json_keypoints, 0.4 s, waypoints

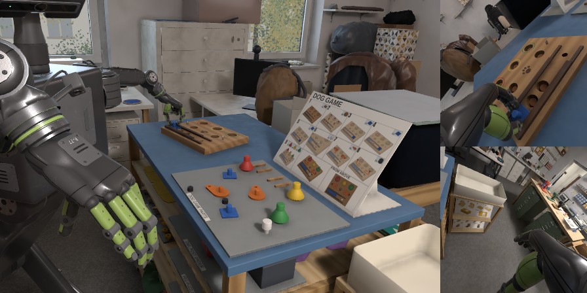R 374 -316 259, 0 0 -100, 100 0 0, 96, tips 15 -12 123, 21 106 124, 4 106 125, -13 107 122, -28 104 102. L 37 760 55, 1 0 -100, -83 -56 0, 21, tips 15 -29 124, 24 -65 125, 6 -65 125, -10 -42 59, -22 -40 53. Base. Camera 594 -638 526, -22 91 -36, 97 25 4
{"right": {"points": [374.0, -316.2, 378.6, 316.0, -316.2, 258.6, 432.0, -316.2, 258.6], "thumb": [14.9, -12.0, 123.1], "index": [21.1, 105.6, 124.2], "middle": [4.0, 106.3, 125.3], "ring": [-12.5, 106.7, 121.6], "little": [-28.1, 104.4, 102.2]}, "left": {"points": [36.1, 760.9, 175.5, 19.9, 749.0, 55.4, 53.9, 771.7, 55.5], "thumb": [15.4, -29.0, 123.9], "index": [24.2, -65.0, 125.0], "middle": [6.3, -64.7, 125.2], "ring": [-9.7, -41.5, 58.7], "little": [-21.7, -40.3, 53.1]}, "base": [0.0, 0.0, 0.000]}

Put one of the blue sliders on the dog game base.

{"right": {"points": [373.9, -316.0, 378.7, 315.8, -315.9, 258.8, 431.8, -316.0, 258.7]}, "left": {"points": [41.2, 753.1, 189.7, 21.9, 739.7, 69.6, 62.0, 765.0, 69.8], "thumb": [15.3, -25.6, 124.3], "index": [23.4, -65.8, 124.9], "middle": [6.3, -67.7, 125.2], "ring": [-9.8, -40.4, 63.7], "little": [-21.5, -39.8, 57.1]}}
